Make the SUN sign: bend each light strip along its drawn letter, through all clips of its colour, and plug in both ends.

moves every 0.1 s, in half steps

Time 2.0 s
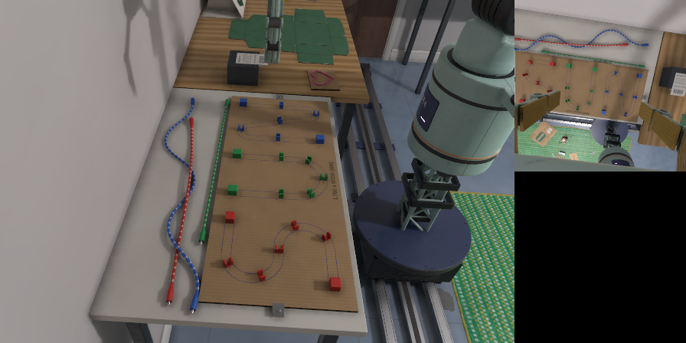C544 R512609471500600500504500600176e601450497

R500500500500500500460
R495500487500494500460
R485502467500486500460
R471508439500474500460
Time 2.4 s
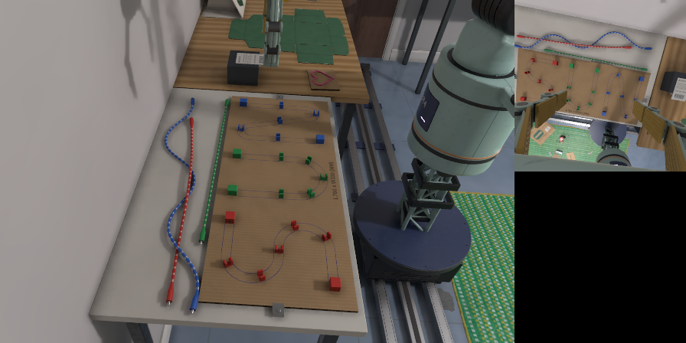C544 R510609466500600500498500600146e599451496

R461514414500464500460
R453522400500458500460
R452532399500458500460
R453540400498458501460
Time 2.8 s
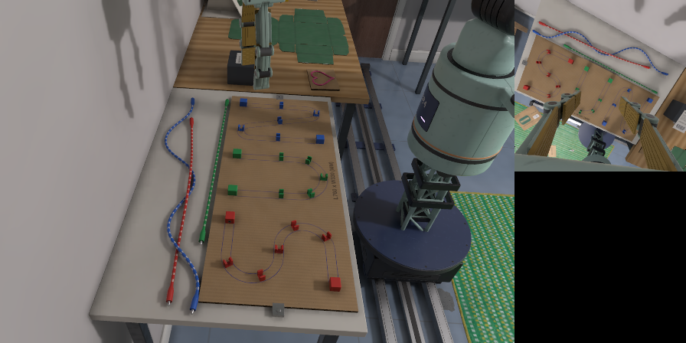C544 R501614447501600502469499595089e590459484

R456548403496456502460
R458552407497456503460
R458560411497456503461
R458566413495456504500
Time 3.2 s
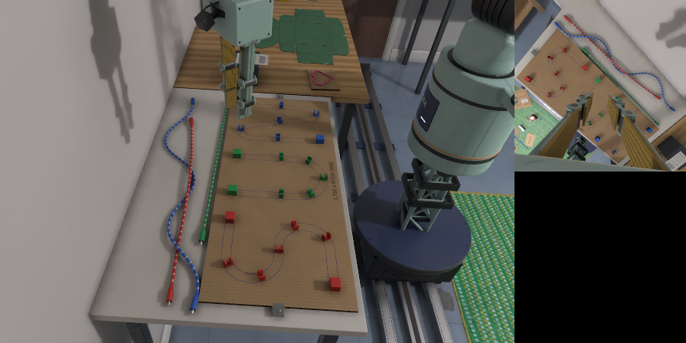C544 R492625428501600502441499580031e578471471

R460570417494456502500
R464574422496458502500
R465580424497458503500
R466586427495456504500
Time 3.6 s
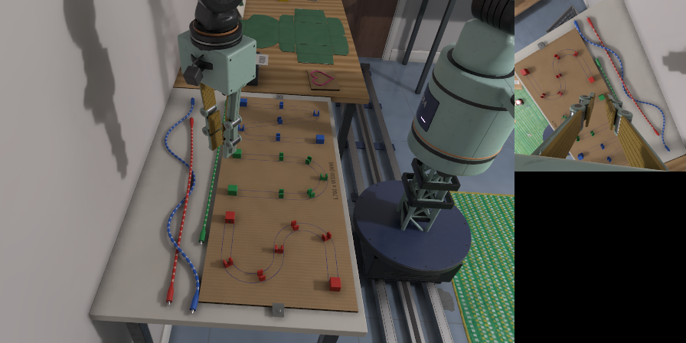C544 R485640411502600502419500559028e568485459

R467588434495456504500
R469592439495456504500
R472596442497456503500
R474600448497456503500
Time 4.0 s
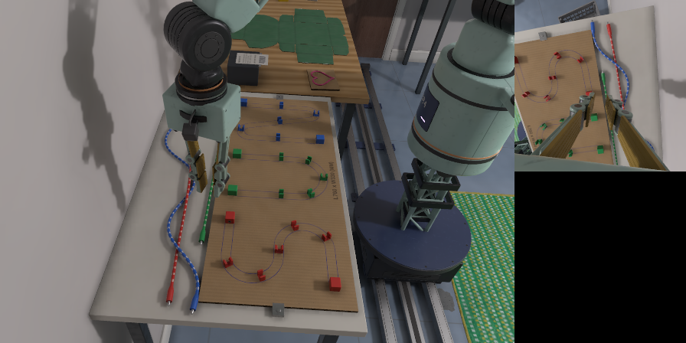C544 R479657400502600502406501534028e559502448

R476604451497458503500
R480592463495462504500
R488574475495470504500
R493544488497482503500
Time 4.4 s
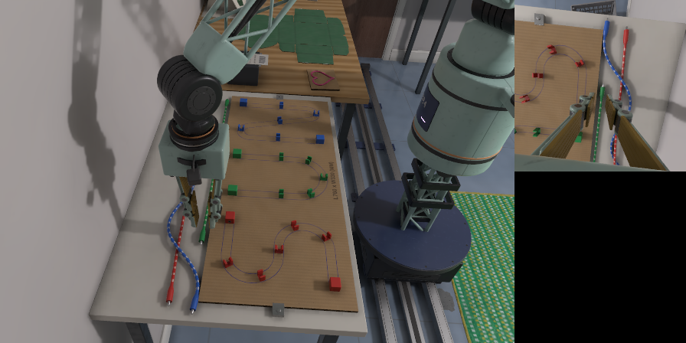C544 R476677392501600501400501506028e552517441

hold
R498502501
hold
hold
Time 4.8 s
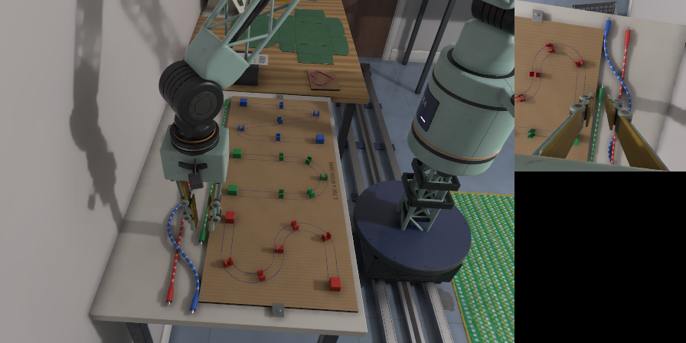C544 R475678391500600501400500505028e552518440

R500500500498500501500
R499502498498500501497
R498516496500500500497
R498530496
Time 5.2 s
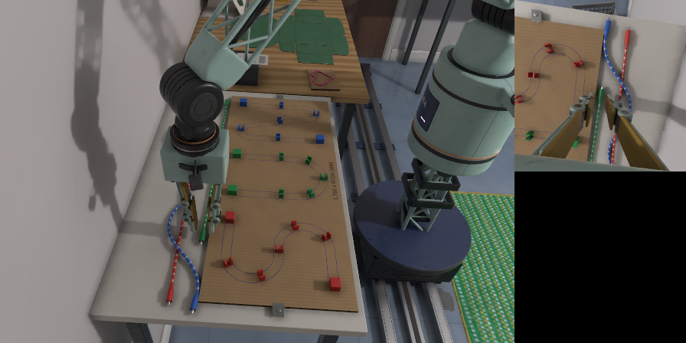C544 R475680391500600500400500504025e551519440

R498536496
R499528498500500500495
R496514500
R490504502
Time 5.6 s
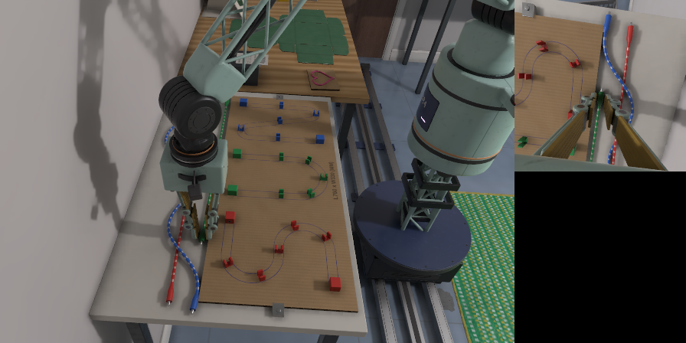C544 R474685391500600501400500504020e550523439

R486500502
R487500501
R489502500
R492502501
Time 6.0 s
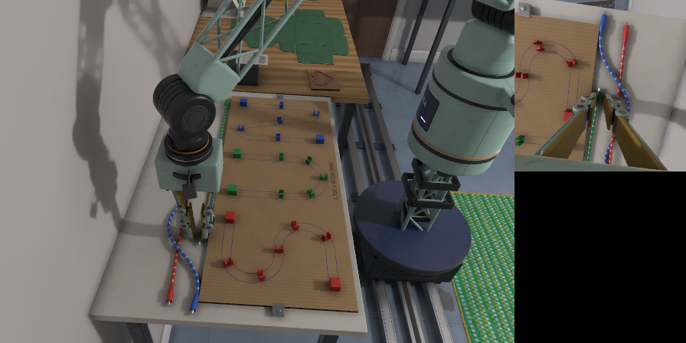C544 R472684391501600500400501504020e549525439

R494504500
hold
R498508501
R498510501
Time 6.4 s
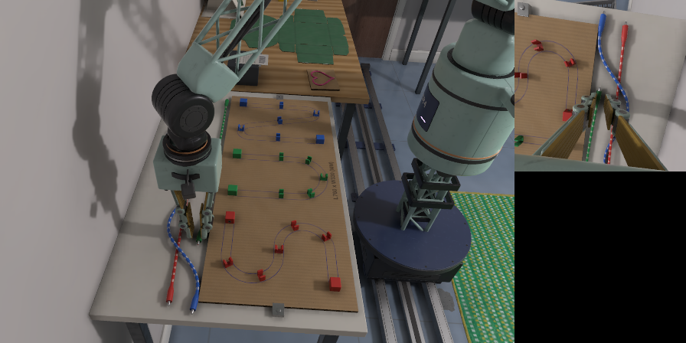C544 R472684391501600500400501504020e548525440

R498514501
R498516501
hold
R496514502499500503479
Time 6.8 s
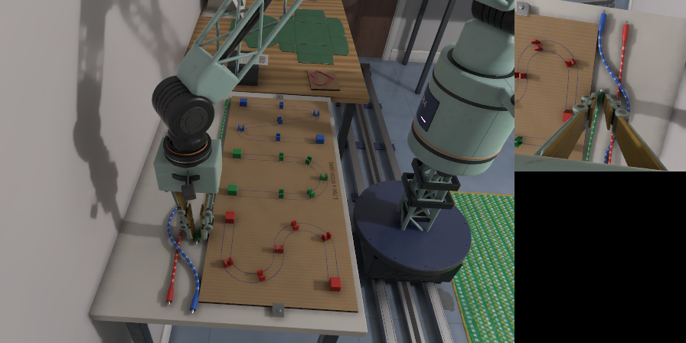C544 R472686391501600500400501504020e548526439

hold
hold
hold
hold
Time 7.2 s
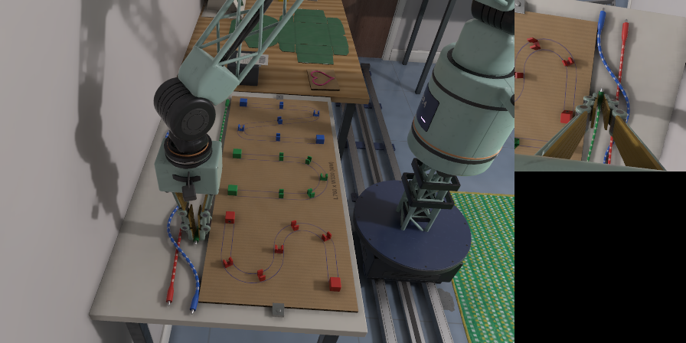C544 R472686391500600500400500504011e548526440

hold
R499496498
R499476498
R501456502
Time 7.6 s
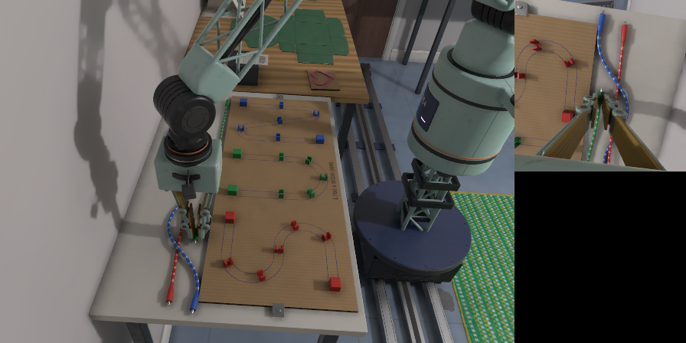C544 R471683391500600500400500504011e548525440

R506442509502504499500
R508436519502508499500
R514416535501510497500
R522400554499512498500
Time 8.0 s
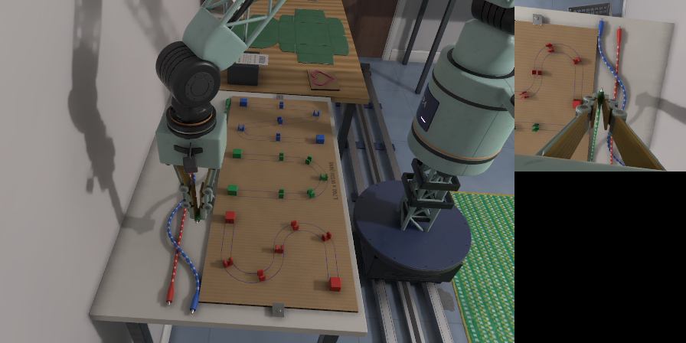C544 R474668396499600500400499510011e553514444

R531398570501516497500
R539408579503516497500
R545424590503516497500
R551440600503514497500
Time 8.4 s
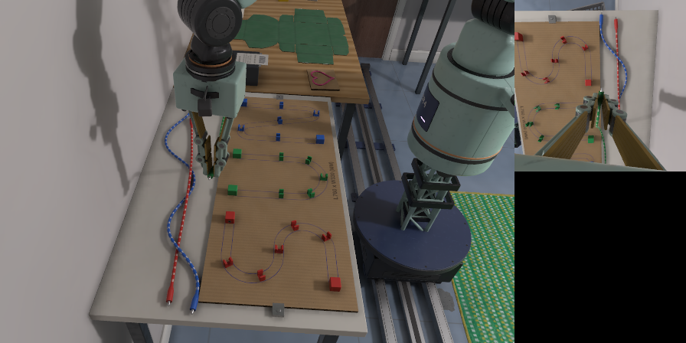C544 R480652410498600499402498520011e562493456

R560460605502514495500
R568478604504516494500
R580500595504516494500
R588522583505514496500
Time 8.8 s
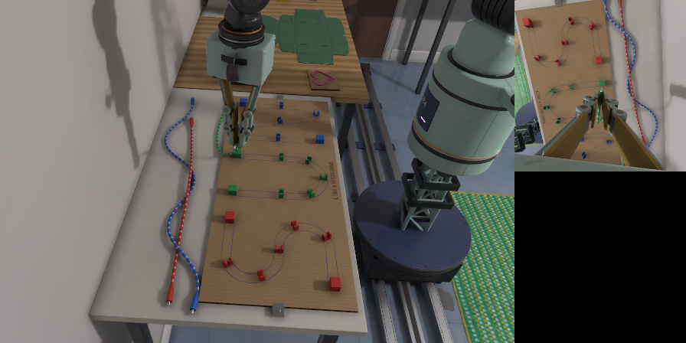C544 R496647433499600498405499532011e570479469

R592544557503514497500
R589558533503520497500
R572564507503542497500
R553562487503564497500
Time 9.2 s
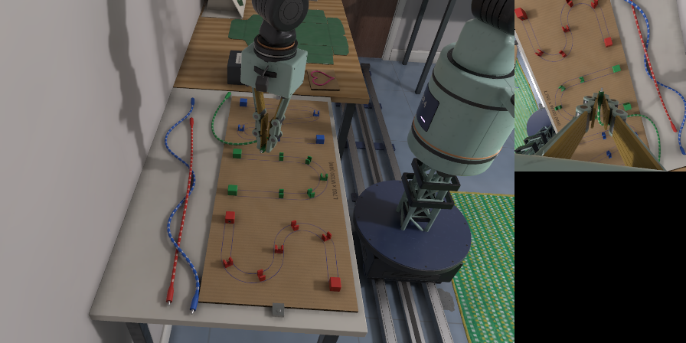C544 R513659438499600499415499553011e573476469

R532556467501576497500
R512552456501578497500
R492548449499578498500
R474544448497576499500
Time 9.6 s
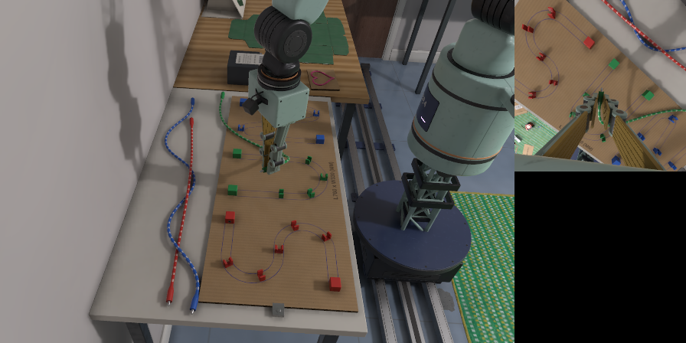C544 R514670429501600501456499590011e569483460

R459542458498576501500
R453542469497572503500
R461542484497556503500
R474536495497538503500
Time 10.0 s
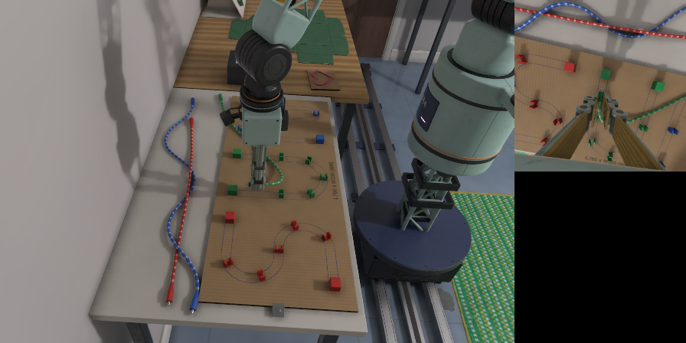C544 R506678424501600501499499600011e562494455

R486530502
R492526501499506503500
R496520500
R498518501
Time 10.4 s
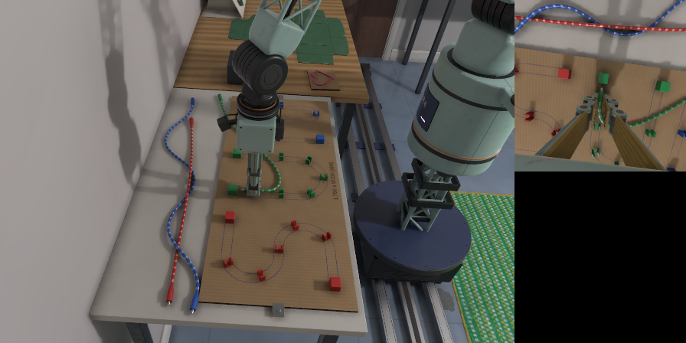C544 R504683424500600500505500600011e559498454

hold
hold
hold
hold
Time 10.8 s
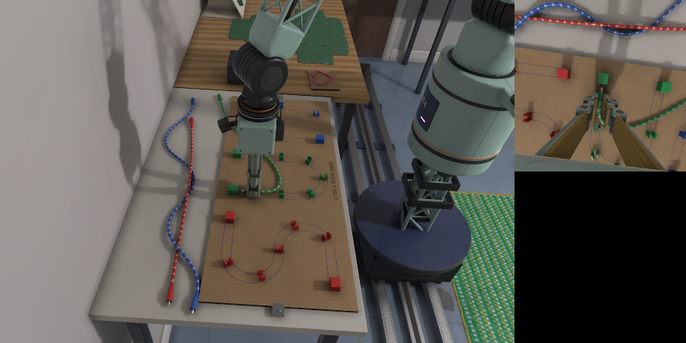C544 R504684424500600500504500600011e558499454

hold
hold
hold
hold
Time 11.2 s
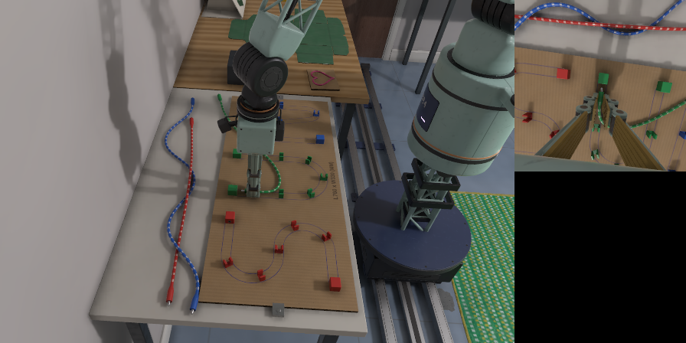C544 R504684424500600500504500600011e558499454

hold
hold
hold
hold
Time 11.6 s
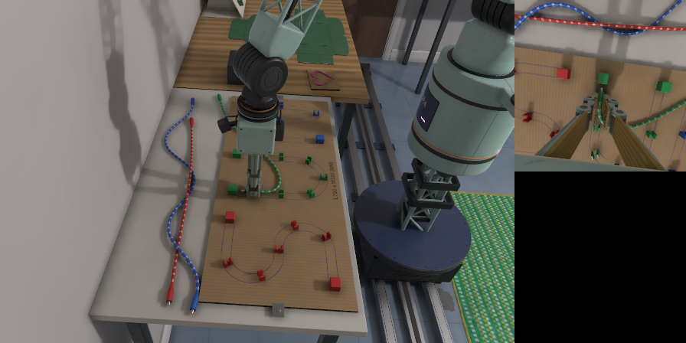C544 R504684424500600500504500600011e558499454

R496500500
R489500500
R485500500
R485500500
